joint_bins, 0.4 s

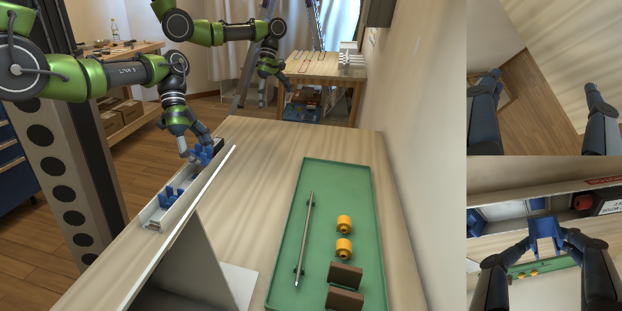R joints -48 -26 110 -29 -110 -10, 283 -143 80, 42 -6 -91, 42 90 14, 31, tips 0 -23 144, 12 25 147, -12 26 147. L joints 8 15 75 21 -112 21, 562 232 104, 29 -9 -95, -84 -49 -22, 126, tips 0 75 145, 12 -74 147, -12 -74 147. Torso joints 816. Base. Camera 324 -798 454, 6 86 -50, 100 -8 -2

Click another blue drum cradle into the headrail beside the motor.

168 138 120 115 149 92 34 128 128 128 128 128 128 128 128 128 128 128 128 128 128 128 255 128 128 128 128 128 128 128 128 128 128 128 128 128
